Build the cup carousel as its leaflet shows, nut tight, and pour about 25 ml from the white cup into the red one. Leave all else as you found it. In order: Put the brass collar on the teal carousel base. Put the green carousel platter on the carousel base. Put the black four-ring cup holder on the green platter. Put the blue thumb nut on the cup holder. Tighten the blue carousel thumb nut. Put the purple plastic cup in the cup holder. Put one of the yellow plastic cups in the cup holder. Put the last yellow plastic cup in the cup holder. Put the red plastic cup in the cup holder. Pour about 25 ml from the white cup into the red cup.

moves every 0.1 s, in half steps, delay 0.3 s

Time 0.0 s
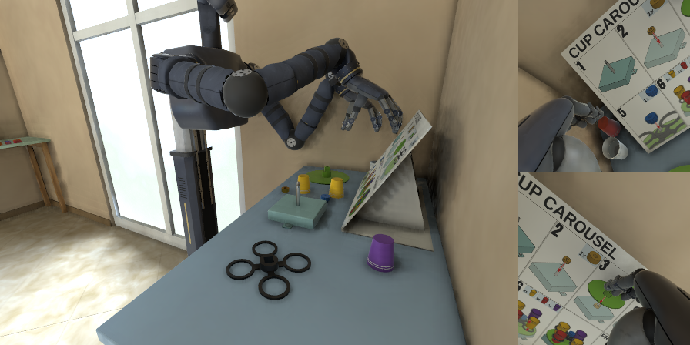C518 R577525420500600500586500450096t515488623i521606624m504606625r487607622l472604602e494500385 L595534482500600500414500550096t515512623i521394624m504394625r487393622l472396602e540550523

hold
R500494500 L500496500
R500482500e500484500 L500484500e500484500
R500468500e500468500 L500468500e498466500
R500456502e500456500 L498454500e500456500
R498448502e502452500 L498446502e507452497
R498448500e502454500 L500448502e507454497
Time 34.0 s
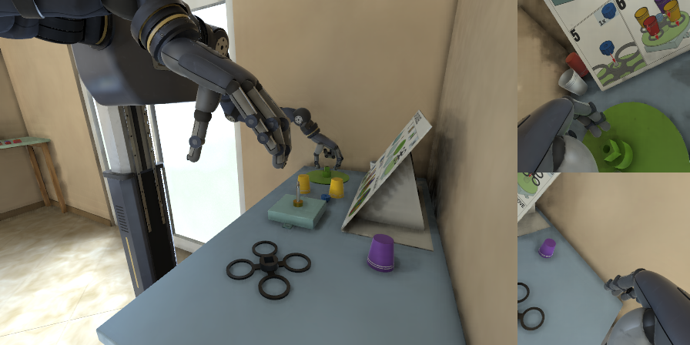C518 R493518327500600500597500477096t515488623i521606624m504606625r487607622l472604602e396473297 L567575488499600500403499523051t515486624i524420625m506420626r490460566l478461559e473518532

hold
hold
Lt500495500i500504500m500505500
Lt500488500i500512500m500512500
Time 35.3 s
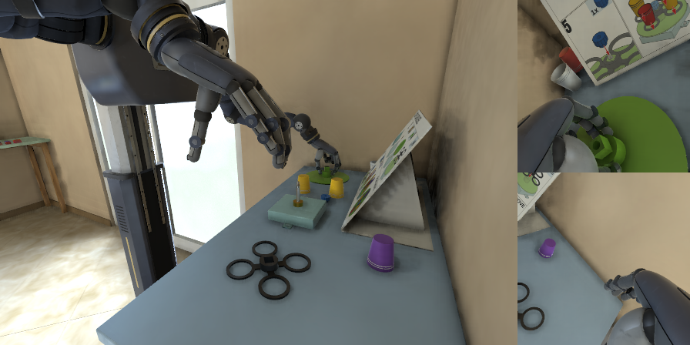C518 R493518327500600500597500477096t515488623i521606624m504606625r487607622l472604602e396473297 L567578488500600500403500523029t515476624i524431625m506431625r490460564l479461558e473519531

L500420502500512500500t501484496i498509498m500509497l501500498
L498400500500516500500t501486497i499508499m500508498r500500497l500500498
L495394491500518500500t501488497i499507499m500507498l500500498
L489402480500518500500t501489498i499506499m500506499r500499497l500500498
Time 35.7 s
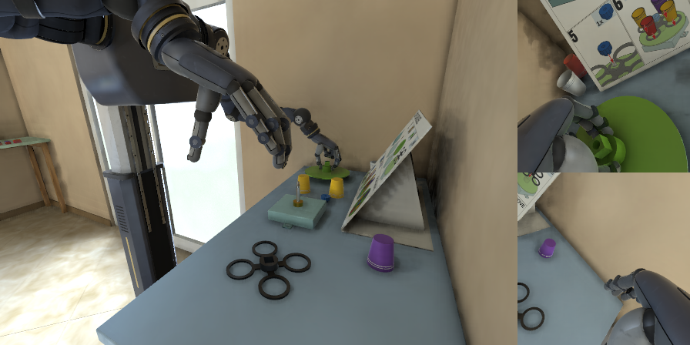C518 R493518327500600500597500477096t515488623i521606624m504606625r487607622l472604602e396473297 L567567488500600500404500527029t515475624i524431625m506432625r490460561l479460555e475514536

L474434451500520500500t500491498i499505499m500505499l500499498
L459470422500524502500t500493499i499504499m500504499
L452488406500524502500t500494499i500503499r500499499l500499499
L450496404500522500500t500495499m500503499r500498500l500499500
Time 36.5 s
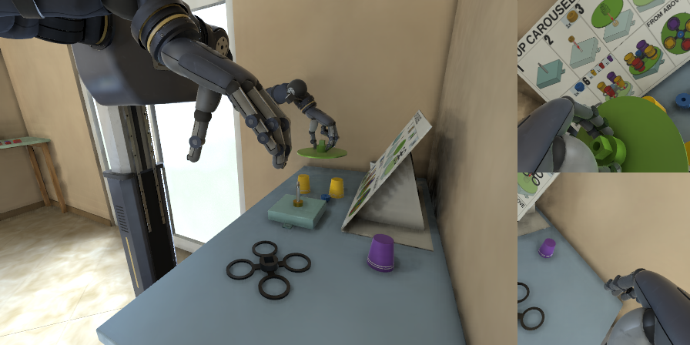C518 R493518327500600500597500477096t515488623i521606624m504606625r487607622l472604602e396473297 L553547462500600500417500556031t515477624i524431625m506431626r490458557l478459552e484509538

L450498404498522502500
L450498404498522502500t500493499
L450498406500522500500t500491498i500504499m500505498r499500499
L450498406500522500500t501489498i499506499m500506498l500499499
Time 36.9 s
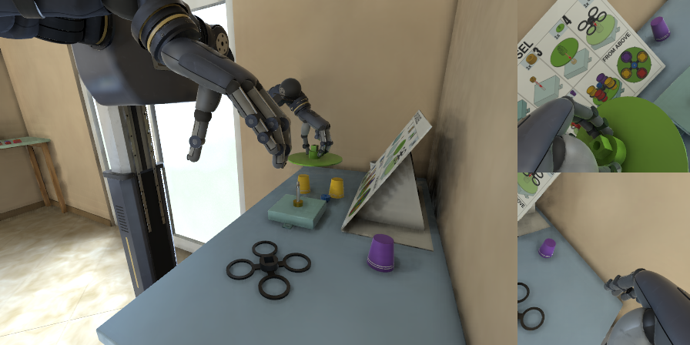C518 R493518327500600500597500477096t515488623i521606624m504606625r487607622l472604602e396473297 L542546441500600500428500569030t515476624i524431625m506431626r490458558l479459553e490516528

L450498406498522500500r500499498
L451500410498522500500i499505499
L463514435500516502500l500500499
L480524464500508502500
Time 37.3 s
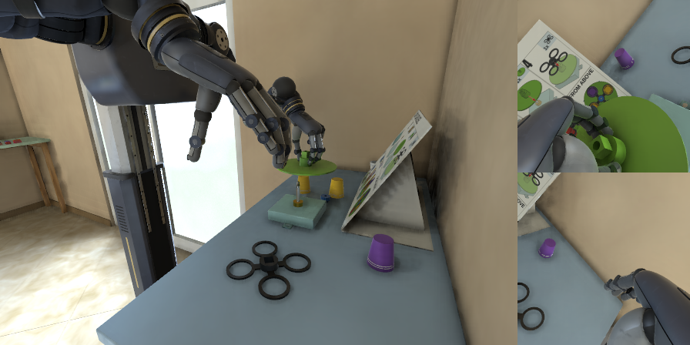C518 R493518327500600500597500477096t515488623i521606624m504606625r487607622l472604602e396473297 L531546420500600500441500580030t515476624i524431625m506431625r490458557l478458552e496525512

L492518486500504500500t500490498m500505498
hold
L500500502498500500500t500491498
Li500504499
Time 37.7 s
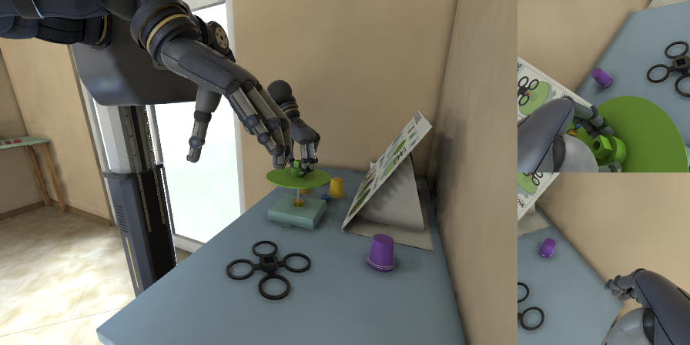C518 R493518327500600500597500477096t515488623i521606624m504606625r487607622l472604602e396473297 L526550410500600501448499585030t515476624i524431625m506431625r490457556l478458551e496529504

Lt501490498
L500500500
L500510500
L500520502
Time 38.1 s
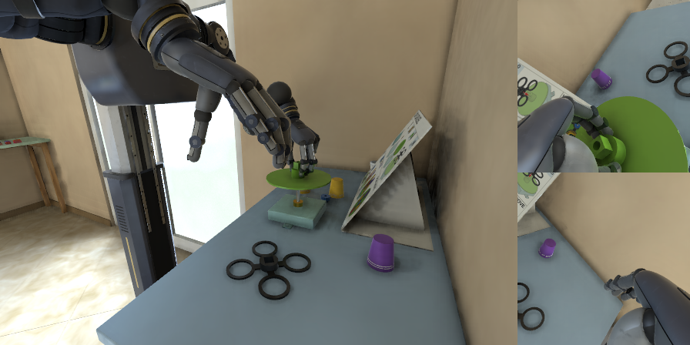C518 R493518327500600500597500477096t515488623i521606624m504606625r487607622l472604602e396473297 L526550410500600500448500585030t515476624i524431625m506432625r490457556l478458551e496529504

L500522502
L500518500
L500512500
L500508500
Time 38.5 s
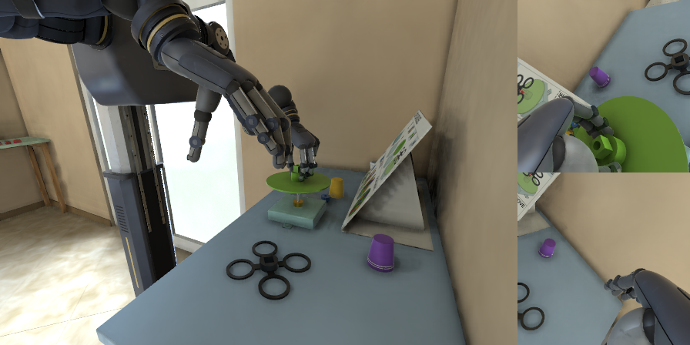C518 R493518327500600500597500477096t515488623i521606624m504606625r487607622l472604602e396473297 L526554410500600500448500585030t515476624i524431625m506432625r490457556l478458551e494529505

L500504502502506500500
L500500502500514500500
L500500502500516500500
L500500500500516500500
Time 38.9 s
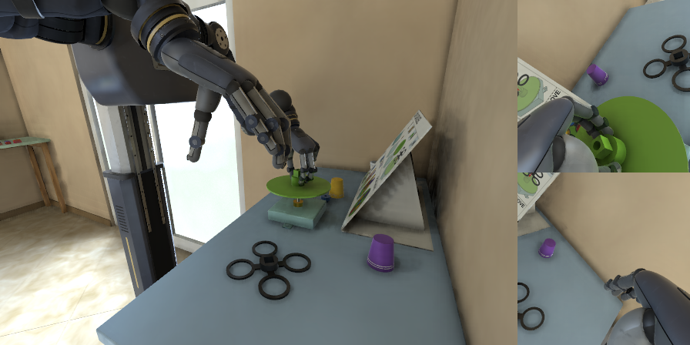C518 R492518327500600500597500477096t515488623i521606624m504606625r487607622l472604602e396473297 L526555410500600501450500587030t516476624i524431625m506432625r490457556l478458551e494529505

L498500500500516500500
L498498500500516500500
L500498498500516502500
L500500498500516502500
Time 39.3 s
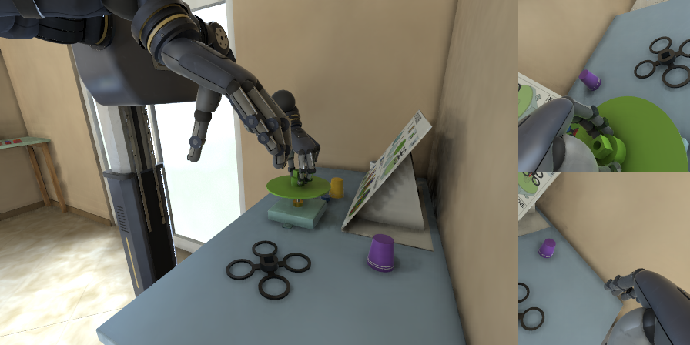C518 R493518327500600500597500477096t515488623i521606624m504606625r487607622l472604602e396473297 L526556410500600501462500592030t516476624i524431625m506431625r490457556l478458551e497527507

L502500500500516500500
L502500502500516500500
L500500500498516500500
L498502500498514500500
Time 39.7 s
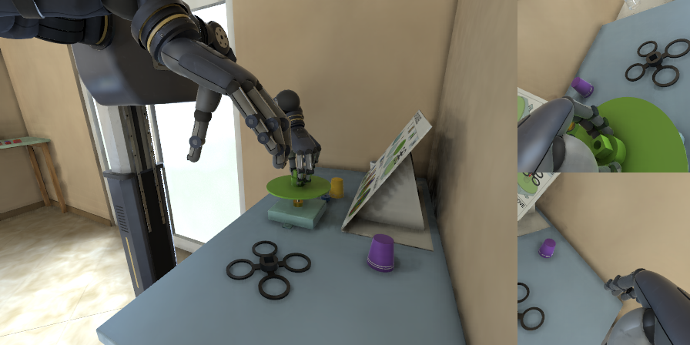C518 R493518327500600500597500477096t515488623i521606624m504606625r487607622l472604602e396473297 L526556410500600501472499596030t516476624i524431625m506431625r490457556l478458551e500524508

L498502502500508500500
hold
L500500500
hold
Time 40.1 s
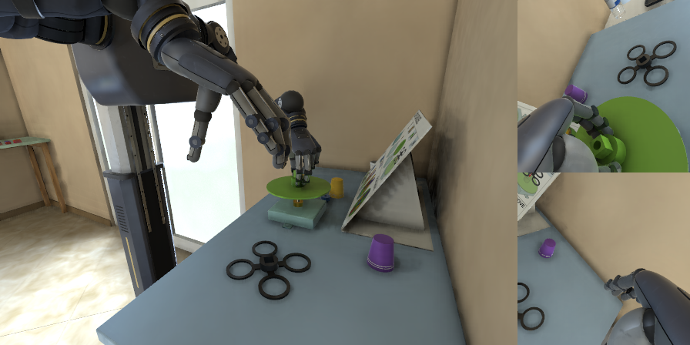C518 R493518327500600500597500477096t515488623i521606624m504606625r487607622l472604602e396473297 L526556410500600500481500598030t516476624i524431625m506431625r490457556l478458551e502523509

L500500500
L500512500
L498526500
L498532500
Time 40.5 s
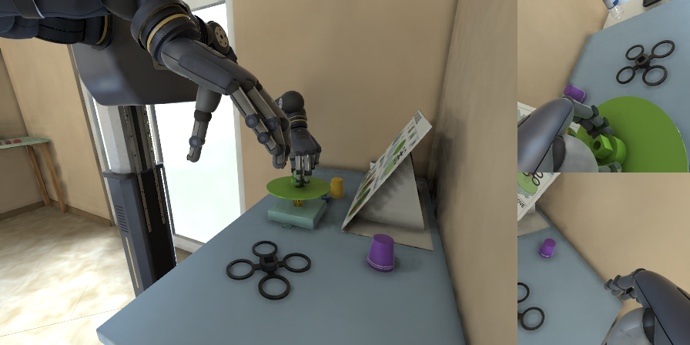C518 R493518327500600500597500477096t515488623i521606624m504606625r487607622l472604602e396473297 L526556410500600500481500598030t516476624i524431625m506431625r490457556l478458551e502523509

L500532500
L500532500
L500530502
L498518502t501489497i499505499
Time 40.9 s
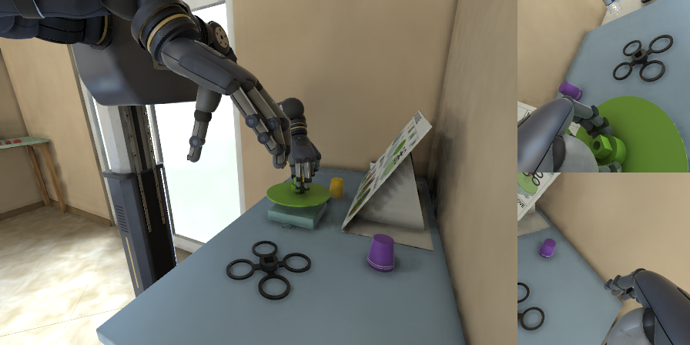C518 R493518327500600500597500477096t515488623i521606624m504606625r487607622l472604602e396473297 L526563410500600500481500598030t515476624i524431625m506431625r490457556l478458551e500524509

hold
hold
Lt501488498m500506498
Lt501487497i499506499m500507498
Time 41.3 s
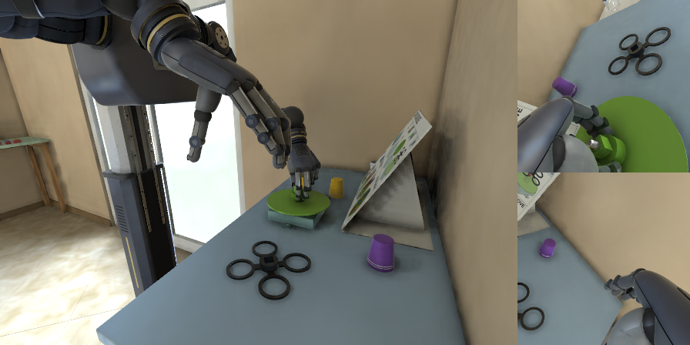C518 R493518327500600500597500477096t515488623i521606624m504606625r487607622l472604602e396473297 L526567410500600500481500598030t515476624i524431625m506431625r490457556l478458551e499525510

R499500504502500500500 L500498500
R502504511508502499500
R504506521517506497500 Lt501488498
R507510532527510497500 Lt501489498
R509510542537512498500 Li499505499
R511510553547516498500 Lt501490498m499506498
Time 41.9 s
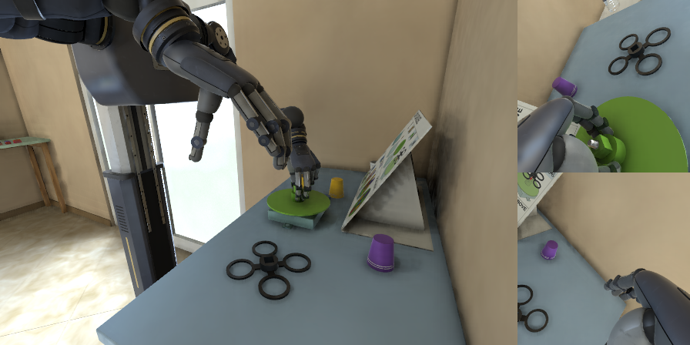C518 R493519330501600507597501475096t515488623i521606624m504606625r487607622l472604602e396474297 L526567410500600500481500598029t515476624i524431625m506431625r490457556l478458551e499525509

R512508561555520500500 Lt501491498i499504499
R513504567563526501500e504512503 Lm500505498
R516496568573532503500e503514505 Lt501492498
R521488567580536506500e503516505 Lt501491498
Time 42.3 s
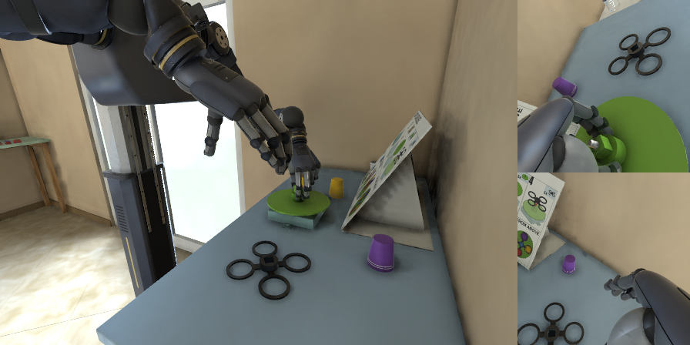C518 R496521343505592539593510465096t515488623i521606624m504606625r487607622l472604602e397477298 L526567410500600500481500598030t515476624i524431625m506431625r490457556l478458551e499525509

R525480565588540509500e503520505 Lt501490498
R528470558595544515500e503524507 Lt501488497i500505499
R535460543602548518500e503526509 Lm500506498
R540452527612550522500e502530511
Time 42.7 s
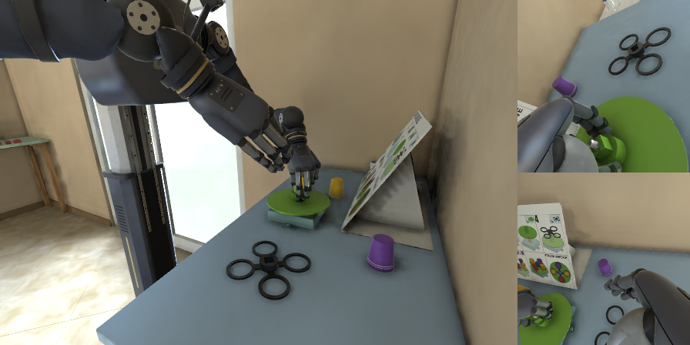C518 R502516361521547586578545457096t515488623i521606624m504606625r487607622l472604602e398481298 L526567410500600500481500598030t516476624i524431625m506431625r490457556l478458551e499525509

R545448510619552525500e502532511
R551444487625554528500
R553444465633554529500
R550448444641554529500
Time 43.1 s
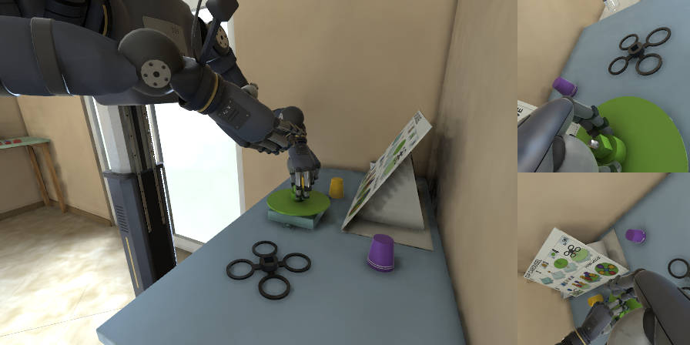C518 R512502365554476581554584490096t515488623i521606624m504606625r487607622l472604602e398487300 L526567410500600500481500598030t516476624i524431625m506431625r490457556l478458551e499525509

R545458427644554525500
R537476419642550523500e510544522
R525498417639548520500e512544522
R514518421635548518500e512544524
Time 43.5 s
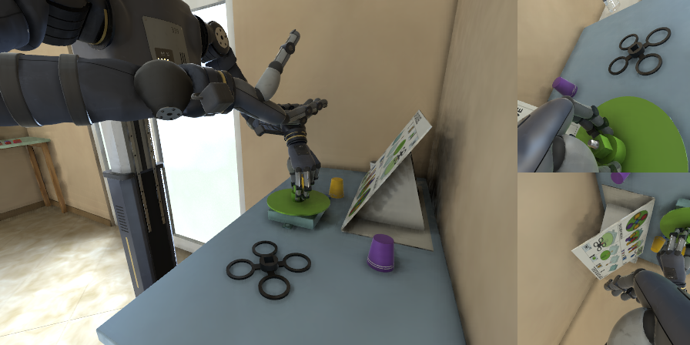C518 R523491352581442513545574551096t515488623i521606624m504606625r487607622l472604602e400495304 L526567410500600500481500598030t516476624i524431625m506431625r490457556l478458551e499524509

R504540434631546517500e514542525
R493558450625544518500
R481572468618544521500
R472580487610542523500e510534526
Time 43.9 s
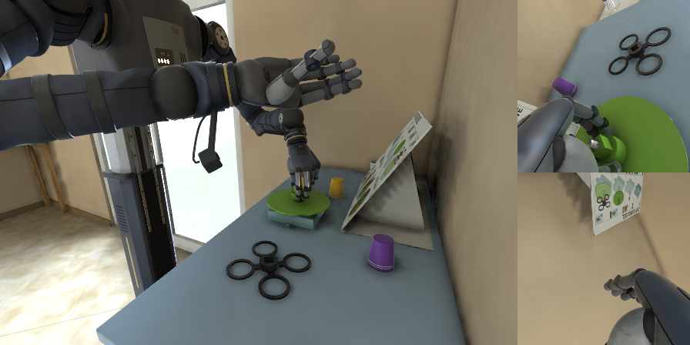C518 R527497331577484439563509577096t515488623i521606624m504606625r487607622l472604602e403504309 L526567410500600500481500598030t516476624i524431625m506431625r490457556l478458551e499525509

R464584506601540524500e508530524
R460580521593540525500e508530526
R458574533583538527500e510528526
R456564541572534527500e508524524
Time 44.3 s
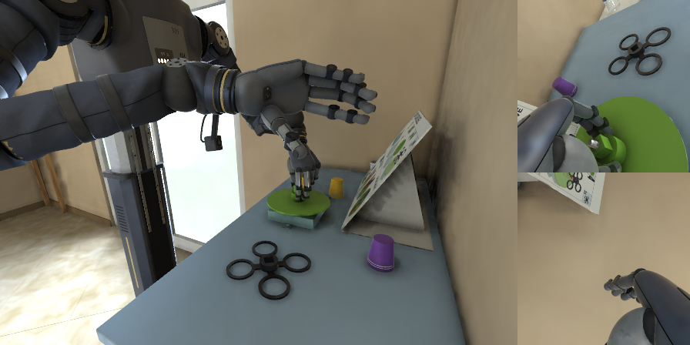C518 R521517327552555434586468541096t515488623i521606624m504606625r487607622l472604602e404512314 L526567410500600500481500598030t516476624i524431625m506431625r490457556l478458551e499525509

R456554545562530527500e504522521
R456544543554526526500e505520519
R460534542547522522500e503518517
R465524537537518521500e503514515
